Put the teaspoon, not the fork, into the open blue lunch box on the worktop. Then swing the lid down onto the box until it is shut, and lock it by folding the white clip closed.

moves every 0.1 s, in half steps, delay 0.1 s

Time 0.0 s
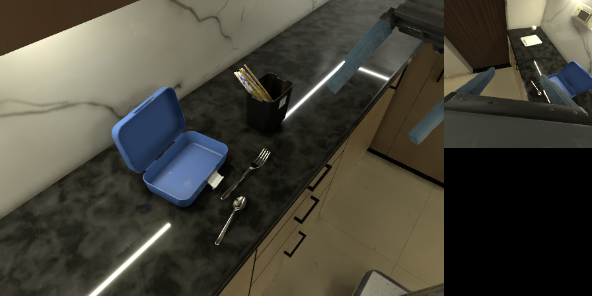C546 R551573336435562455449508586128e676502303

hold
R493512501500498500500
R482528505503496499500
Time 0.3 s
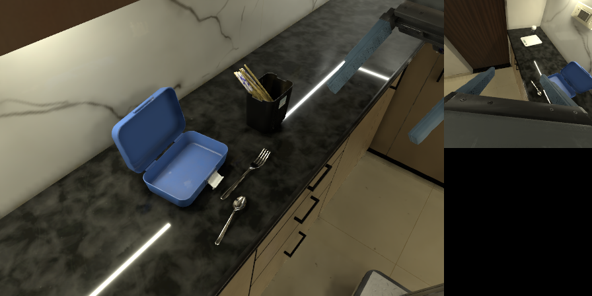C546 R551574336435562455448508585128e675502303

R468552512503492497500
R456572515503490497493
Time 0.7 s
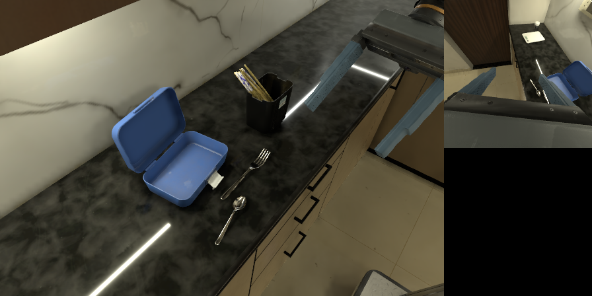C546 R541590339441565452441506581112e662501314

R437592523506486496500
R439594523506486496472
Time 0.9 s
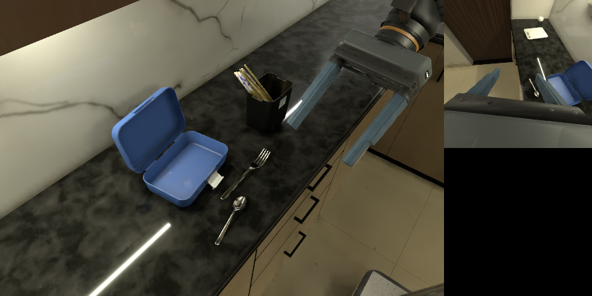C546 R534600342445567450437506578088e652503321

R438594521508486497500
R440594522508488497472
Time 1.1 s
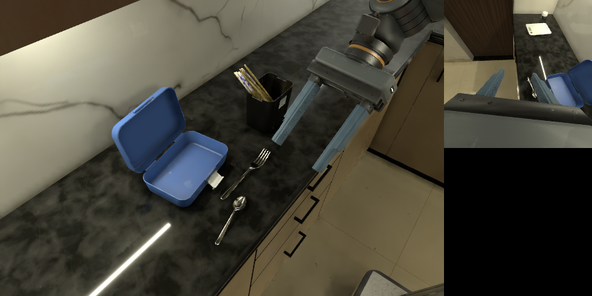C546 R529608344448568449434505575073e641505328

R441594520507488499500
R443596521507486499483
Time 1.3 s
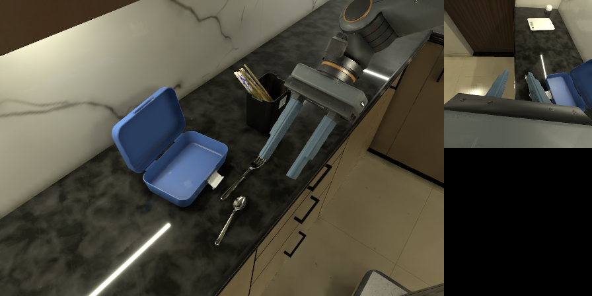C546 R522620346451570448430504571040e632509334

R444598519508486497500
R448600514510488498500
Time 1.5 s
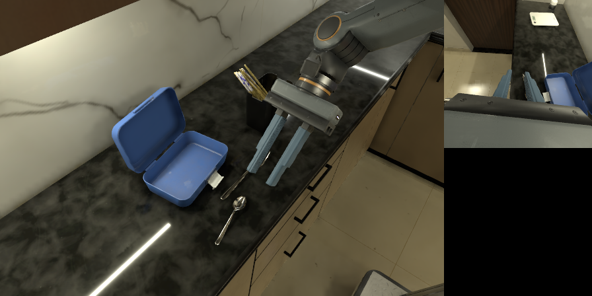C546 R517628348455572447427503568036e622515339

R452602509510488498500
R457604509508488497500
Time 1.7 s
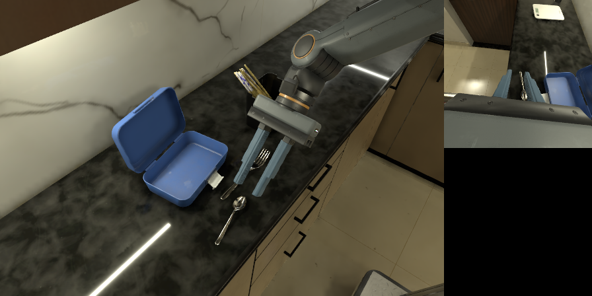C546 R512639349458574448424502564036e613521343

R463598505507488499500
R472586499506492501500
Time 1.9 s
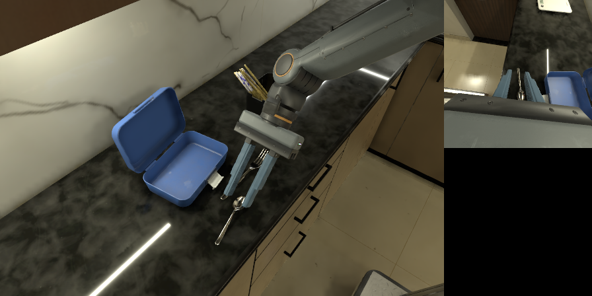C546 R507652349461576447420501560036e605527346

R482564496504496500500
R491544496
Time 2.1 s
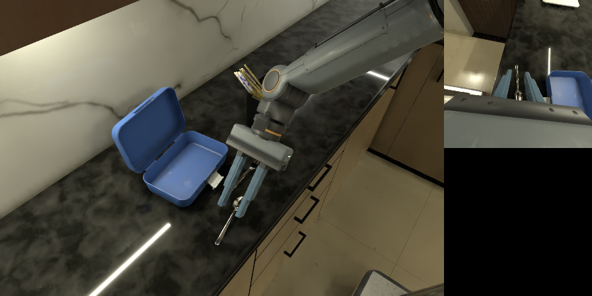C546 R506657349462576448419500559036e601531348

R497528497
R499518497
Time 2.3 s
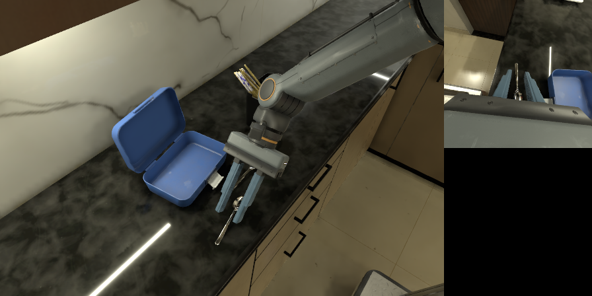C546 R505660348462577448419500559036e599533348

R498508499
hold
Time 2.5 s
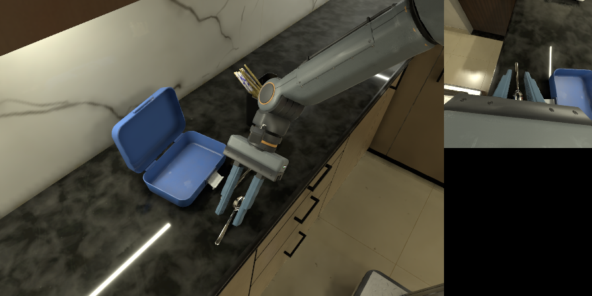C546 R505661348462577448419500559036e599534348

R500500500
hold
R500500500
R500502500
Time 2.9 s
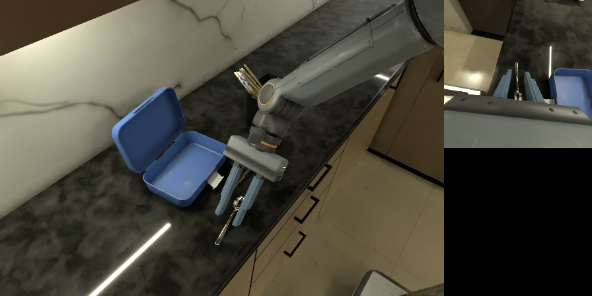C546 R505661348462577448419500559036e599534348

R500508500
R500510500
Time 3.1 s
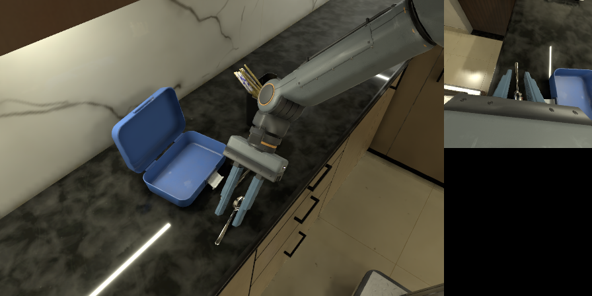C546 R505662348462577448419500559036e599534348

R501512498500498500500
R501510498
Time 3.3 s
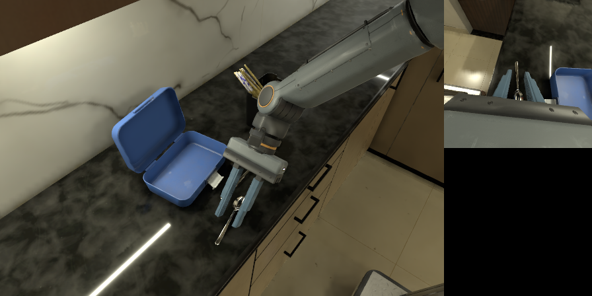C546 R505663348462577448419500559036e598535349

R500512500
R502510501
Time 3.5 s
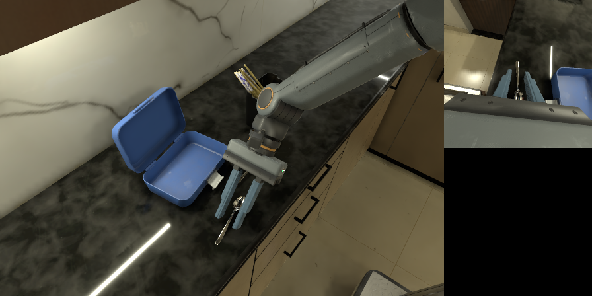C546 R505665348462577448419500558036e598535349

R502510501
R500510500
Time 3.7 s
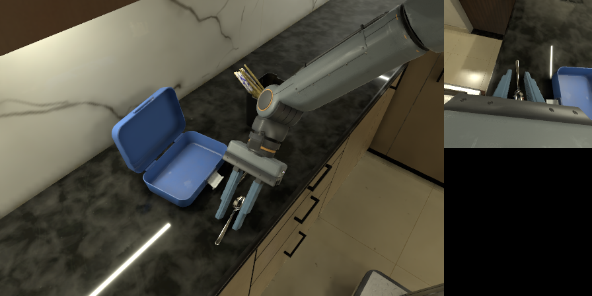C546 R506665348462577448419500559036e597536349

R500510500
R500510500
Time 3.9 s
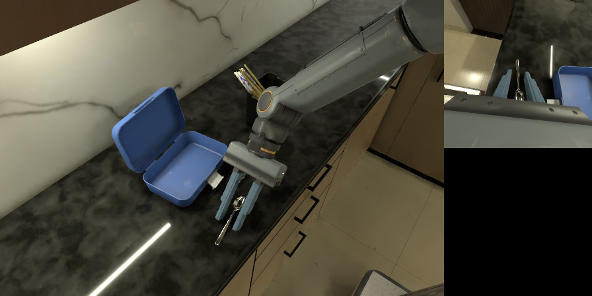C546 R505666348462577448419500559036e597536349

R500508500
R500500500
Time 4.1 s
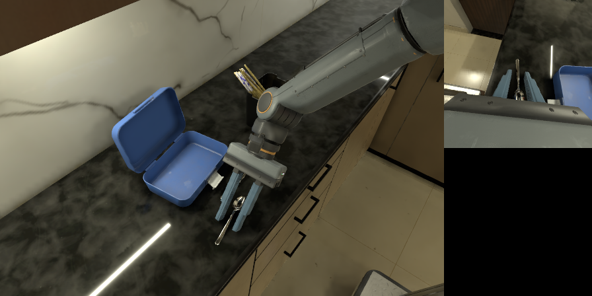C546 R505666348462576448419500559036e597537350

hold
hold
hold
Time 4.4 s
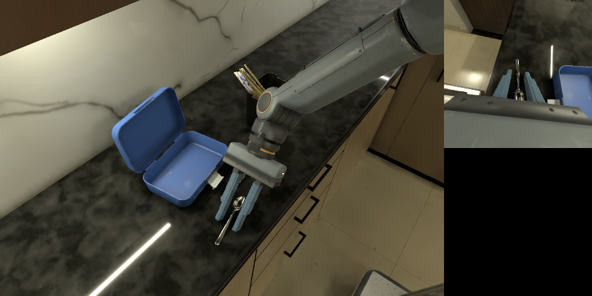C546 R505666348462577448419500559036e597536350

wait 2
R500498500
R500498500500500500464
R500498500
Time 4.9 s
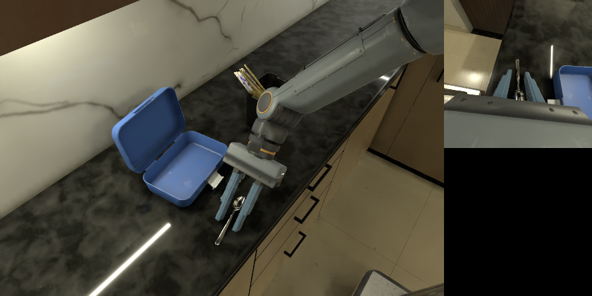C546 R505666348462577448419500559036e597536349

hold
hold
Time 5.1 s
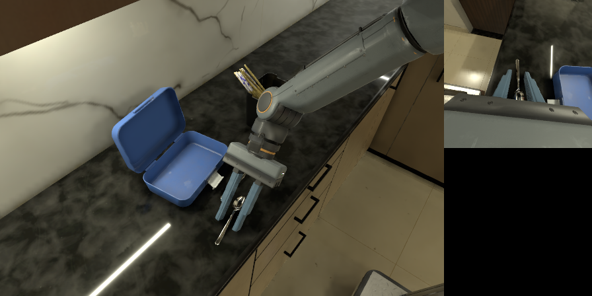C546 R505666348463577448419500559029e597536349

hold
hold
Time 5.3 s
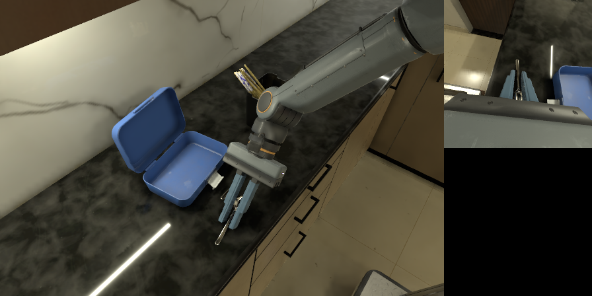C546 R505666348462577448419500558004e597536349

hold
hold
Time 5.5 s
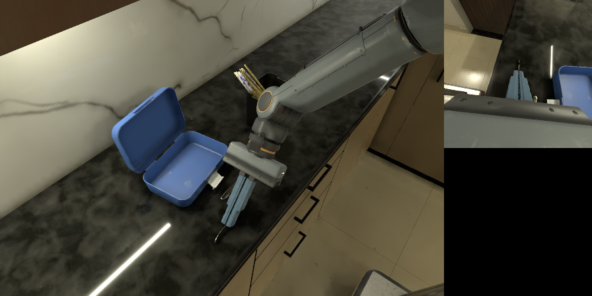C546 R505666348462577448419500558002e597536349

R499482502
R496462505
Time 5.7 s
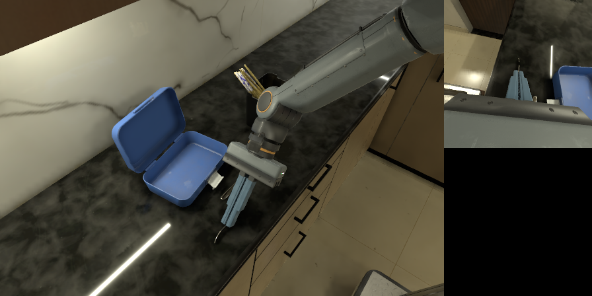C546 R505666348463577448419500558002e597536349

R484438521500508500500
R470428537500516500500
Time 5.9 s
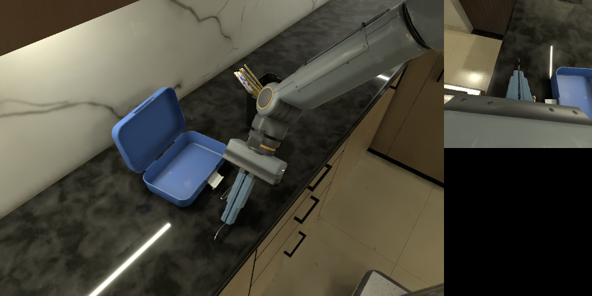C546 R505661349462577448419500559002e599533348

R458430556500522500500
R447442570499524502500
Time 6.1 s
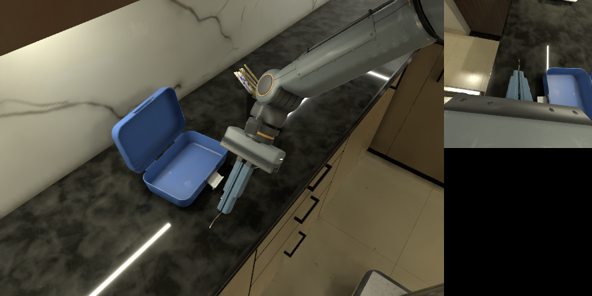C546 R500651355458577452425500566002e601531348

R440458581499524502500
R437472583500522500500
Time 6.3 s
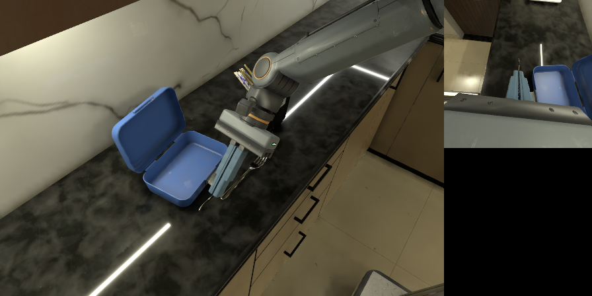C546 R494647364454577455431500572002e601533350

R434488585500522500500
R439500584502522501500
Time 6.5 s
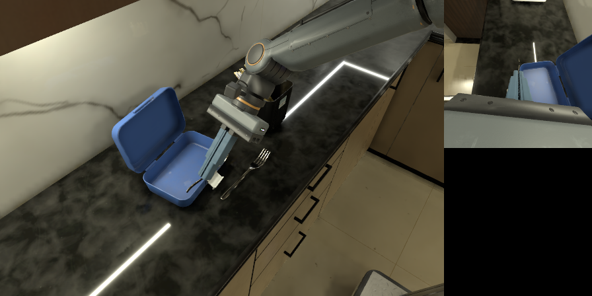C546 R489645370452577458435501576002e599537353

R449512571501520503500
R459520552501516503500
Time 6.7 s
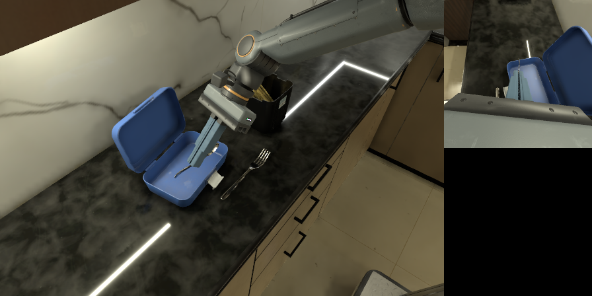C546 R481646381448577463442501581002e596541356

R475524533500510500500
R485520520500506500500
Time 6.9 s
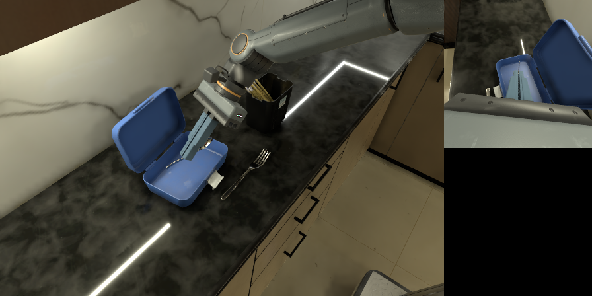C546 R478649384447577464445501584002e594545358

R494516508
R498512504
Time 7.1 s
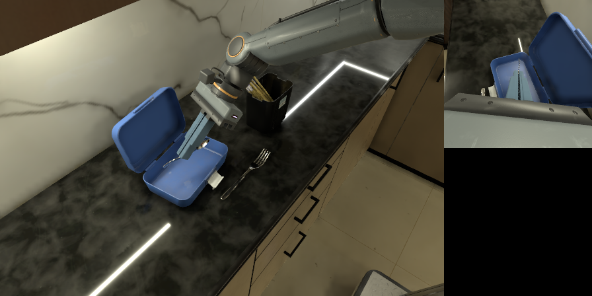C546 R477650385446577465446501584002e593546359

hold
hold
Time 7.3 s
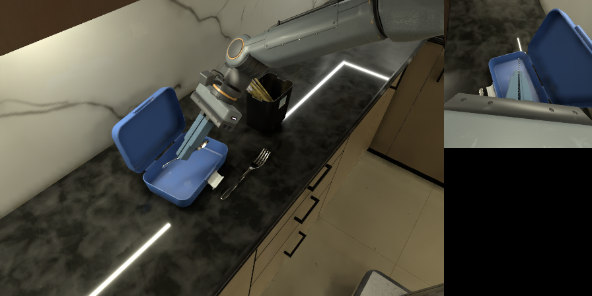C546 R477651386446577465446500584002e593547359

hold
R503514499
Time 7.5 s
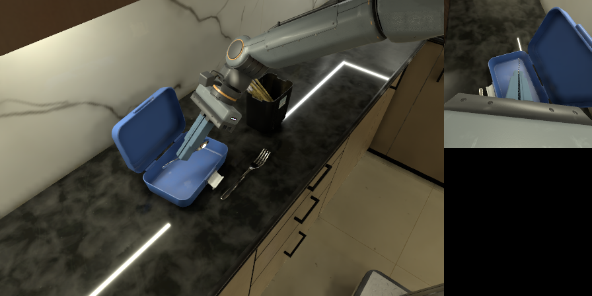C546 R477651386446577465446500584002e593547359

R505530498
R505544498
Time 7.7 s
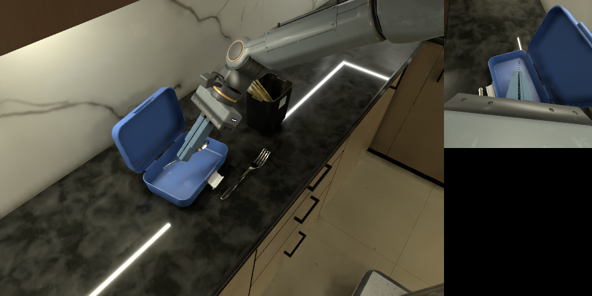C546 R478656385446577465446501584002e593548359

R504544500502502501500
R502540501
